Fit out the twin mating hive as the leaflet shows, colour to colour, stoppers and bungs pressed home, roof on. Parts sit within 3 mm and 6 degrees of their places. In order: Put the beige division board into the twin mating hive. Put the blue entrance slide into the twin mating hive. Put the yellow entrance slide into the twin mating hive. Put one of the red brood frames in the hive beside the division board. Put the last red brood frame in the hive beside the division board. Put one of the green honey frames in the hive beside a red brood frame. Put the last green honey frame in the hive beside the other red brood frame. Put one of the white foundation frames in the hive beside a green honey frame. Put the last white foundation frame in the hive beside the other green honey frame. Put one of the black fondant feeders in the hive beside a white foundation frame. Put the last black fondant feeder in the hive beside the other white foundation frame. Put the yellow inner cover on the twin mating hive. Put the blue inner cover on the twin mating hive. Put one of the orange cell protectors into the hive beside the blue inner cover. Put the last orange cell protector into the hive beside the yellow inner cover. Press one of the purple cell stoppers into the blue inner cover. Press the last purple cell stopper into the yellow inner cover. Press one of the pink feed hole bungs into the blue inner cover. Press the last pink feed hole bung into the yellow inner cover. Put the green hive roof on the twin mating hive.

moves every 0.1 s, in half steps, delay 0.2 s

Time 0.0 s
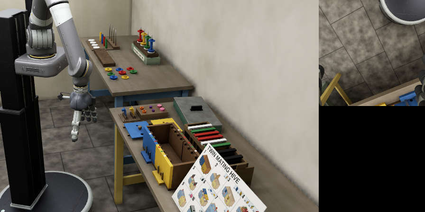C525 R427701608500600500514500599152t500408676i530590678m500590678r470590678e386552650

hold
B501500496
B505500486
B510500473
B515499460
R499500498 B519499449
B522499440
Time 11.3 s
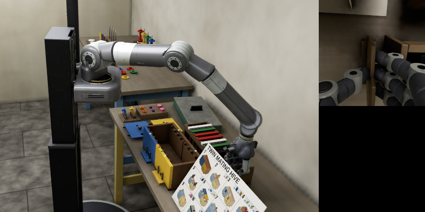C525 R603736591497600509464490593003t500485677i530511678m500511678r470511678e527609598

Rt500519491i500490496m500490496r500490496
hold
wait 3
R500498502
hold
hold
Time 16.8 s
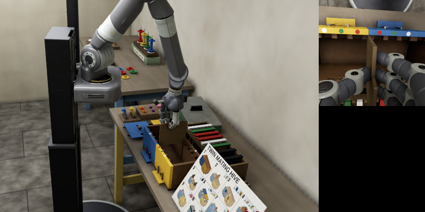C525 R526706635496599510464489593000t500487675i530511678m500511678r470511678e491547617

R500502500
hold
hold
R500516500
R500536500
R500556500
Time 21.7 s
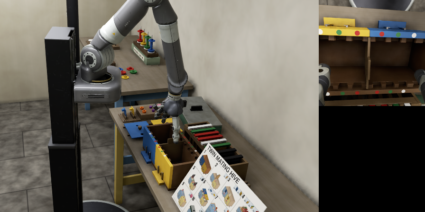C525 R526712635496599510464489593150t500414679i530612667m500587679r470612667e496551617

Ri500504496 B497500505
Ri500503497 B490500515
Ri500503497 B480499529
R496498502 B471499541
Ri500503497 B464498551
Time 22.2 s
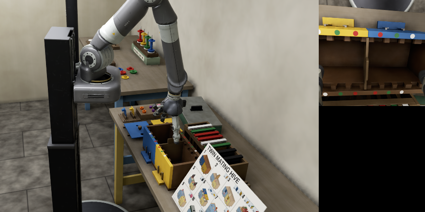C525 R525713637496599510463489592152t500407676i530620661m500590678r470624658e495551618

Ri500503497 B458498560
Ri500503497 B453497566
R498498502i500503497 B450497571
R498498501 B448497573
Ri500505496 B449497572
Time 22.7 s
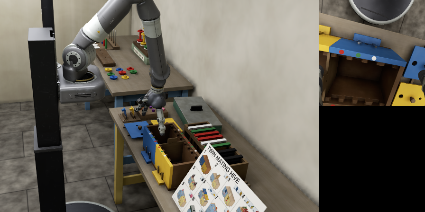C525 R502713653494599509445489583152t500407676i530617664m500590678r470624657e477551629

Ri500506495 B451497569
B456497563
Ri500505496 B461498555
Ri500505496 B468498545
Ri500505496 B476499533
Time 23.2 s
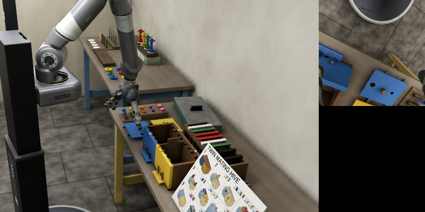C525 R467712667492599507424490564152t500407676i530618663m500590678r470624657e450551637

R503502499i500503497 B485499520
B494499508
R504500498
R503500500
hold
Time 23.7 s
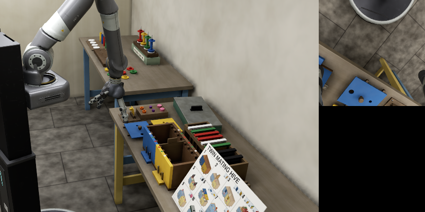C525 R452712670491599506418490556152t500407676i530624658m500590678r470624657e439551638

hold
hold
hold
R506506512504508495500t500509500m500492500 B500500500
R512514524508518489500t500512500m500488500
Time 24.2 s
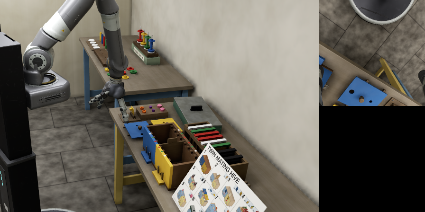C525 R453712670491599506418489556152t500407676i530624657m500590678r470624657e439551637

R514520532509524484500t500510499m500489499
R516522539511526481500t500509499m500490499
R514522545512526479500t500508499m500489499
R513524547514526478500t500507500m500488500
R511524550515526476500t500507500m500488500
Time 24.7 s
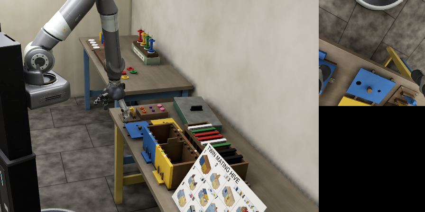C525 R456717677504599513427493568133t500420676i530624657m500576678r470624657e438553646

R510524551515526476500t500507500m500487500
R507524555515524476500t500507500m500488500
R505526558514522473500t500508499m500488500e477546590
R499526563514520471500t500509499m500488500e472554593
R493526567515518469500t500509500m500488500e462562596
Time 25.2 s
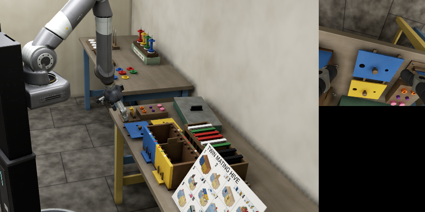C525 R460723691528593523445496584103t500430676i530624657m500557678r470624657e433560669

R487528572515516469500t500510500m500488500e450570600
R482528576515514469500t500510500m500488500
R473526582515510466500t500510500m500488500
R467526587513506465500t500509500m500488500
R459526591511502464500t500512500m500488500e401594582
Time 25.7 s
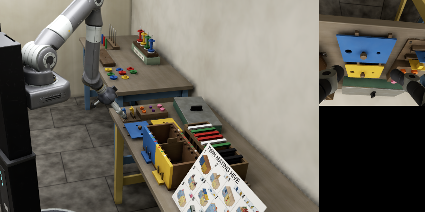C525 R459730710556578528460496591073t500443676i530624657m500539678r470624657e422577695

R455528593511500461500t500512500m500488500e399600570
R455528593511500461500t500512500m500495500
R459532591511500464500t500512500m500495500
R478544581510500470500t500512500
R502552566506498477500t500512500
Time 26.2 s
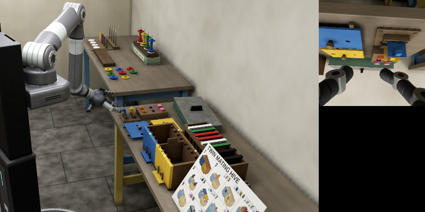C525 R448738738581549534462499592039t500460676i530624657m500523678r470624657e391608717

R517546542504498488500t500512500
R519534519t500504499i500499501m500493498r500499501
R513518507t500503500i500501500m500499500r500500499
Rt500504499i500500501m500496499r500499500
Rt500510497i500495504m500489496r500495504
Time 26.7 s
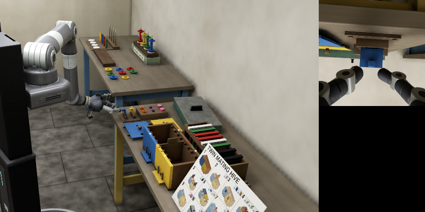C525 R449748750587535536462501592021t500474676i530624657m500519678r470624657e386625719

Rt500501500i500499500m500501500r500501499
Rt500500501i500502498m500506502r500502498
hold
Rr500502499
R501500498
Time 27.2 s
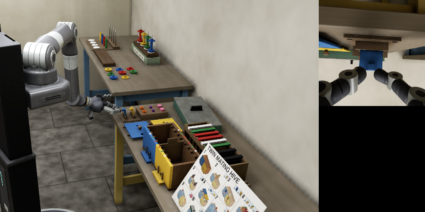C525 R450748751586536536461501592014t500478675i530623658m500516677r470623658e387625719

hold
hold
hold
R509504504
R521508508e519508501
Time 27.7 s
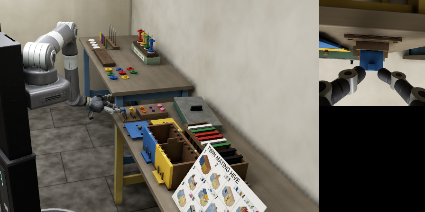C525 R450748750586536536461501592019t500477676i530625657m500520678r470625657e387625719

R523510509e522512501
R519508509
R515506506
R514504505
hold
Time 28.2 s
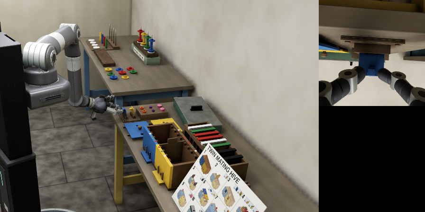C525 R454750752586536536461501592019t500477676i530625657m500520678r470625657e390627719

hold
Rt500504500m500495500
R500500500t500505500
R502500501t500505500m500494500
Rt500505500m500494500
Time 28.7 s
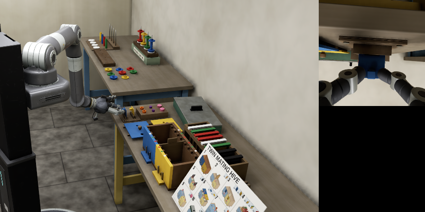C525 R456751753586536536461501592018t500478676i530625657m500519678r470625657e392628719

Rt500502499i500500501m500495498
Rt500507497i500495504m500488494r500497503
Rt500512495i500493506m500481491r500493506
Rt500513494i500490509m500480490r500491508
Rt500514494i500493505m500480491r500492506
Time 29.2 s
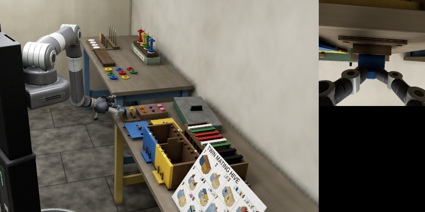C525 R456751753586536536461501592010t500481676i530624657m500514678r470624657e392628719

Rt500513495i500495504r500492506
Ri500494504r500493505
Ri500493504
hold
R500496500i500495503r500501499
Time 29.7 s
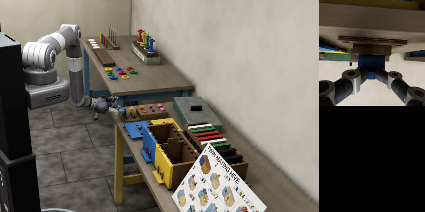C525 R456751753586536536461501592008t500482675i530610669m500514678r470608670e392628719

R498478499i500494503
R499458494
R502442480502502501500
R509436457i500496502
R520456428502502501500e512456494
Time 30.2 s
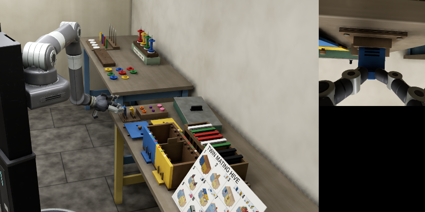C525 R456746753586536536461501592008t500482675i530600674m500514678r470603673e391623719

R529484405502502501500e521486495
R535498397502502501500e520506497
R535500397502502501500e518512499
R534500396503502502500e523516499
R534500396e526522499
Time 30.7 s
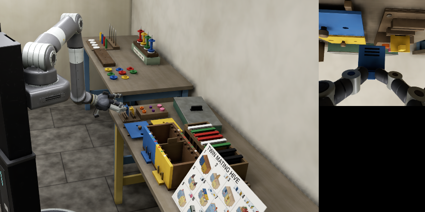C525 R462737732586537536462498593008t500482675i530597676m500514678r470603674e395614717

R535500394502502501500e528526498
R534498396502502501500e532532496
R532500397502502501500
R535500397502502501500
R537498398502502501500
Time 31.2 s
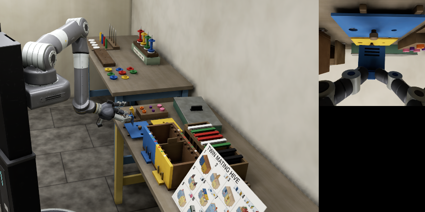C525 R471737703585538536463495593008t500482675i530597676m500514678r470603674e402620717

R537500398e547552487
R540500398
R541500399
R541500403500500500500
R540500408e557556465
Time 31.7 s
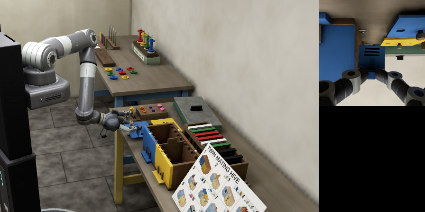C525 R481737675585539535464494593008t500482675i530597676m500514678r470603674e414635714

R539500422e552546466
R535502439e538538471
R527502456
R522500466
R513500482
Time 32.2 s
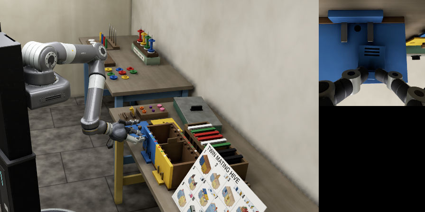C525 R492737652585539536464494593008t500482675i530597676m500514678r470603674e427649705

R504500495
hold
hold
R503504500502500497500
R507508500505500494500
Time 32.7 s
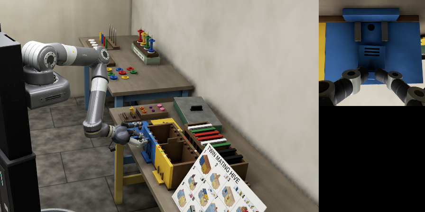C525 R495737647585539535464494593008t500482675i530597676m500514678r470603674e430652703

R504510501
R502508501
R501506498
R501504498
R501502498
